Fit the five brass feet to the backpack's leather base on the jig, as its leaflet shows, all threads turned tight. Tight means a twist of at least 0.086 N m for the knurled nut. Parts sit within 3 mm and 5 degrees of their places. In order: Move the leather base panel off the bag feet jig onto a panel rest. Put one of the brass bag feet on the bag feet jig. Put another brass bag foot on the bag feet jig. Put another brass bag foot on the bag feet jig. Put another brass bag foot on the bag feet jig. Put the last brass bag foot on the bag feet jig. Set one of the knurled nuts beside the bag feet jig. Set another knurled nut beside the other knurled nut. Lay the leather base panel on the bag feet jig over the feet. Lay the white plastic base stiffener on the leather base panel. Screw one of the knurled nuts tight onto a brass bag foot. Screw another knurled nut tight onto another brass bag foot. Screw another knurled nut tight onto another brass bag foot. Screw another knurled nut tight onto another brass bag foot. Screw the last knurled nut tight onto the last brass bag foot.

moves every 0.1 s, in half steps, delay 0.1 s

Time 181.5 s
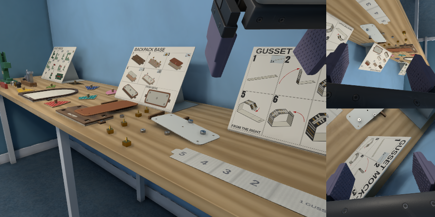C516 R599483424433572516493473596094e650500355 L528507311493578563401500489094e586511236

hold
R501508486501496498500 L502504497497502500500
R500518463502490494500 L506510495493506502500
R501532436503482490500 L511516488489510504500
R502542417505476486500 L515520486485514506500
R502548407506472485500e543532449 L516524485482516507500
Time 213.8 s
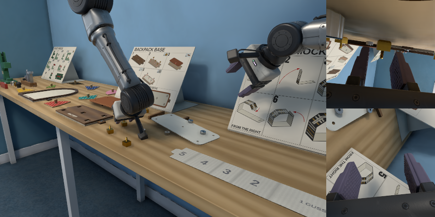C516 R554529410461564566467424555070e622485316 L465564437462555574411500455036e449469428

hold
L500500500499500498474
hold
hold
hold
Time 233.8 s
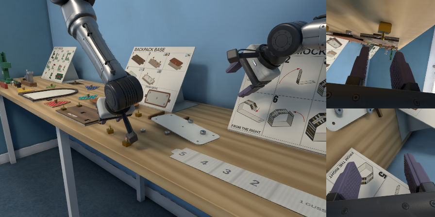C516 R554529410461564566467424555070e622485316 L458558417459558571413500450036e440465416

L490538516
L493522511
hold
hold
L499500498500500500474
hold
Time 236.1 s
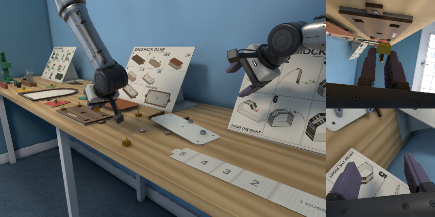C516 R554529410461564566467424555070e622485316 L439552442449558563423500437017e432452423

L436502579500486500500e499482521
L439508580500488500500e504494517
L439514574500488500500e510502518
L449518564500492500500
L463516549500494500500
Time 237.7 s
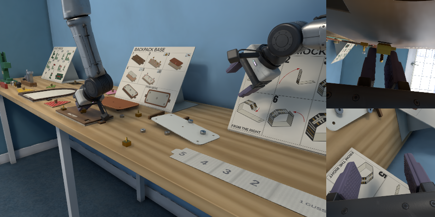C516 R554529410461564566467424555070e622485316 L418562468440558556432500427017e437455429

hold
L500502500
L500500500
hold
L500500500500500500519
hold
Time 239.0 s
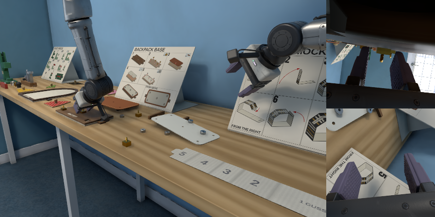C516 R554529410461564566467424555070e622485316 L418564468441558556432500427036e439456429

L520448496
L547450494
L578466490500498500500
L595480486e510502515
L598488486500498500500
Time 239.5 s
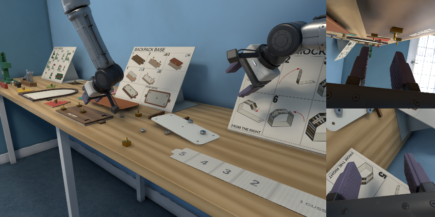C516 R554529410461564566467424555070e622485316 L430553466440558555432500426036e434449430

L598492486500498500500
L598494486500498500500
L598496486501498502500
L598498486501498502500
L597506485500498500500e547540518
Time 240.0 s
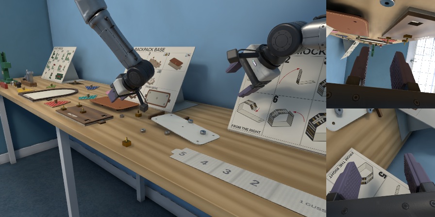C516 R554529410461564566467424555070e622484316 L457551462439557555434500425036e440455433

L592512486500498500500
L580516490500498500500
L560518491
L532510494
L509504498
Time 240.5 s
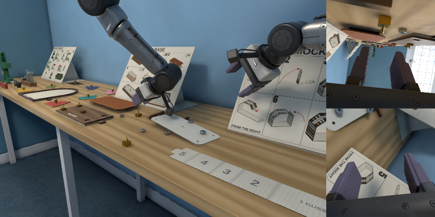C516 R554529410461564566467424555070e622485316 L478555459438558553435500424036e453466437

hold
hold
L492522509
L483542517
L483546517
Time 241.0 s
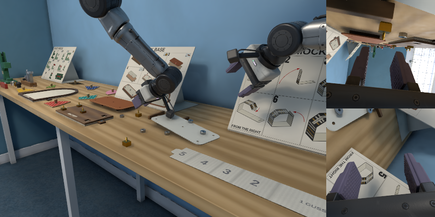C516 R554529410461564566467424555070e622485316 L477558460438557553435500424036e454467436

L486538512
L492522506
hold
hold
L500500500500500500474
hold
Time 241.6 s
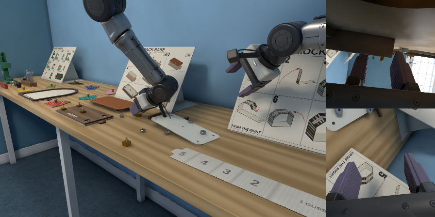C516 R554529410461564566467424555070e622485316 L474565462438557553435500424036e457470435

hold
hold
hold
hold
hold
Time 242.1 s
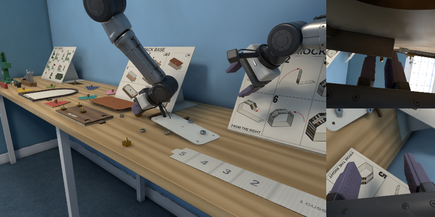C516 R554529410461564566467424555070e622485316 L474565462438557553435500424017e457470435

hold
L500498500500500500492
hold
L500500500
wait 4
L499474498
L493448498e468466511
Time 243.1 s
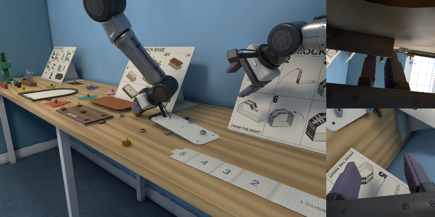C516 R554529410461564566467424555070e622485316 L474565462438557553435500424017e457470435

L466444497500502500500
L442452493
L423472486500504500500
L415492485
L412508485500504500500
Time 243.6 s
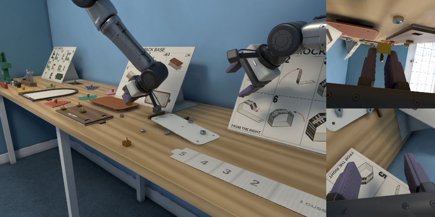C516 R554529410461564566467424555070e622485316 L463553460439558554433500425017e445459435

L415514485
L429516489
L448516491e492494494
L472510495
hold
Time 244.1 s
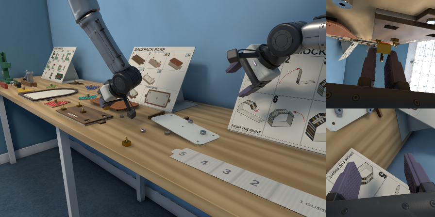C516 R554529410461564566467424555070e622485316 L443556457440558556432500427017e438455430

L500500500500500500500
hold
hold
L498516501
L498530501
L501528502
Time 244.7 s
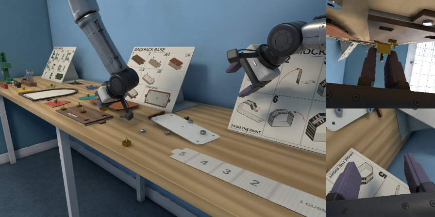C516 R554529410461564566467424555070e622484316 L442558457440558556432500427017e438456430

L500518500
L497512500
L500510500
hold
L500502500501500502500
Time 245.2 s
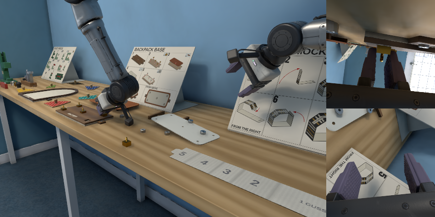C516 R554529410461564566467424555070e622484316 L442563457440558556432500427017e441460430

hold
hold
L498502501500500500519
hold
hold
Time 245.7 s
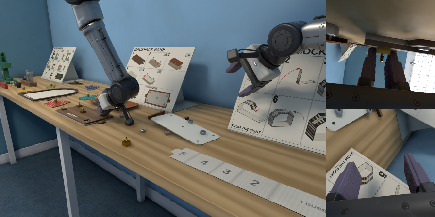C516 R554529410461564566467424555070e622484316 L442563457440557556432500427017e442460430

L500500500
hold
hold
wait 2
L504472492
L510448481
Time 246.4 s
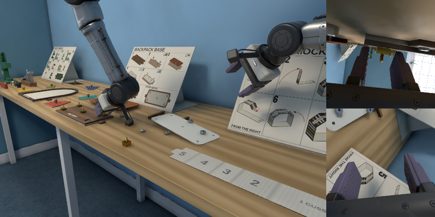C516 R554529410461564566467424555070e622484316 L442564457440557556432500427036e442460430

L521452456499500498500
L539468431499498498500
L548482413499498498500e500510487
L549490412
L548494413499500498500
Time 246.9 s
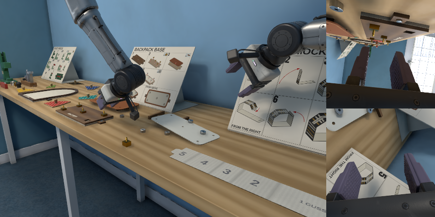C516 R554529410461564566467424555070e622485316 L449553443440558555433500426036e437456427

L546494412
L546494412499498498500
L548494413
L548496413
L546500412497498500500e531544474
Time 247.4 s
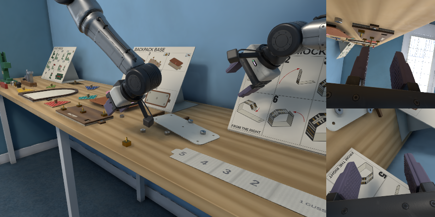C516 R554529410461564566467424555070e622485316 L462551419441560554433500426036e440464420

L548508413
L546514418
L539518428
L528518446
L515510472
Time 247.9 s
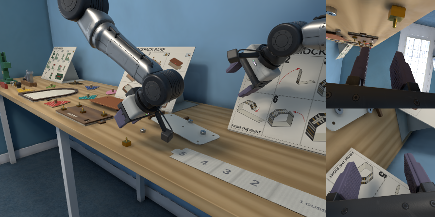C516 R554529410461565566467424555070e622485316 L475554397440560553434500425036e450476411

hold
L500500500499500498500
hold
L498504501
L492524506
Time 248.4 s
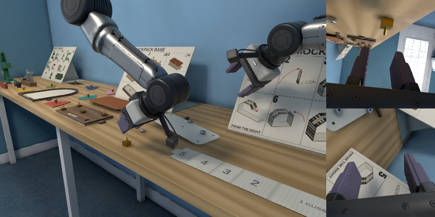C516 R554529410461564566467424555070e622485316 L477555393440561553434500425036e452479409

L485544510502502499500
L483546511
L485538510
L492522506
hold
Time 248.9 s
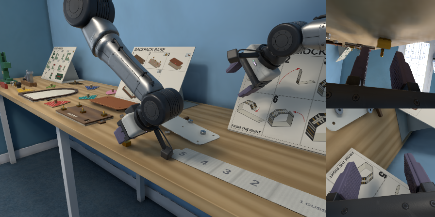C516 R554529410461564566467424555070e622485316 L473564396441561554433501426036e454480408

hold
L500500500500500500474
hold
hold
hold
hold
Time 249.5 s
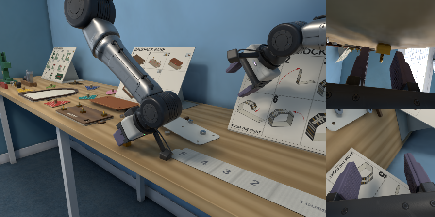C516 R554529410461564566467424555070e622485316 L473565396441561554433501426035e454480407

hold
hold
hold
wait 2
L498466504
L491438511e466468525
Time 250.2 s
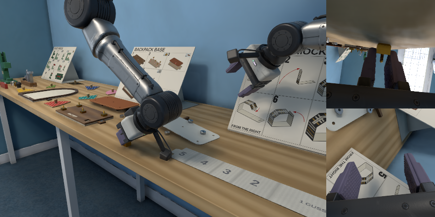C516 R554529410461564566467424555070e622485316 L473565396441561553433501426017e454480407

L467438535
L448456559
L434476574
L429490577498502501500
L429496580
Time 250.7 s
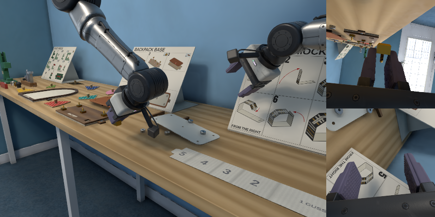C516 R554529410461564566467423555070e622485316 L463553407441561553433501426017e442468416

L429498580
L429500580
L429502580e478456524
L430508579
L432514578
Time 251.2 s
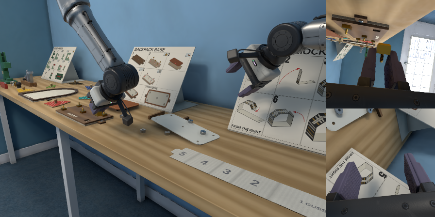C516 R554529410461564566467424555070e622485316 L444553429441561553432500426017e433454422

L440518566
L455518553
L476512528
hold
hold
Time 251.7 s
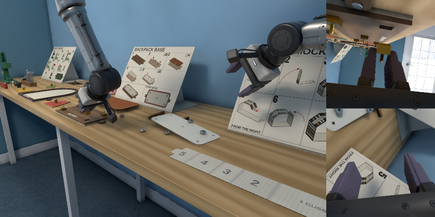C516 R554529410461564566467424555070e622485316 L430557444441561553432500426017e432451425

hold
hold
L500516500501502502500
L502530499
L504528499
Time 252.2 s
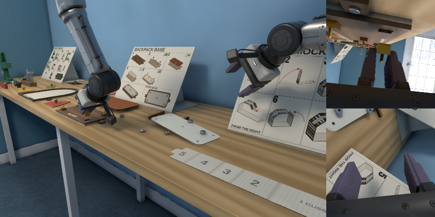C516 R554529410461564566467424555070e622485316 L430559444442560554432500427017e433452425

L502516499
L500512500
L500512500
hold
hold
